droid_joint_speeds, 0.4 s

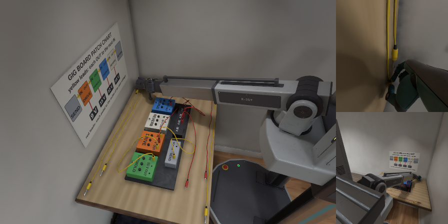R joints 13 71 307 -67 -26 11, 905 -302 19, 11 -81 -57, 99 13 0, 0, tips 17 36 105, 21 57 104, 7 32 73, -8 28 67, -17 31 58. Torso joints 695. Base. Camera 348 688 902, 25 -65 -72, -94 -34 -1

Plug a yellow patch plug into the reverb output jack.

[0.00, 0.00, 0.000, 0.00, 0.00, 0.00, 0.99, 0.003, -0.006, 0.001, 0.003, 0.005, 0.000, 0.000, 0.000, 0.000, 0.000, 0.000, 0.000, 0.000, 0.000, 0.000, 0.000, 0.000, 0.000, 0.000]
